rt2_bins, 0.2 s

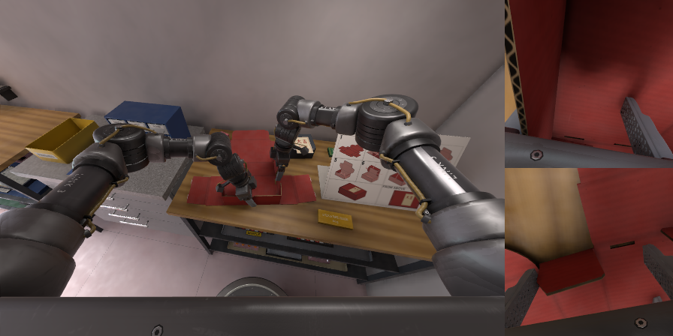R 613 -111 55, 3 7 -100, -100 -1 -3, 110. L 491 -2 16, 3 -35 -94, 100 2 3, 72. Base. Head 0 50. Camera 125 0 630, 64 0 -77, 0 -100 0

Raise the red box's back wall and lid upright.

0 119 128 140 123 136 129 1 128 128 128 128 128 128 93 128 128 128 128 128
